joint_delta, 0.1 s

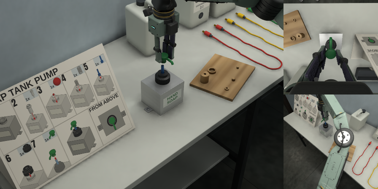R joints -9 115 -89 56 -69 105 68, 705 388 206, 0 -1 -100, 2 100 -1, 29. Torso joints 577. Camera -77 1159 1001, 57 -49 -66, -66 -75 -2

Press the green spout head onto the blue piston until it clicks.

R503493497510494487508491
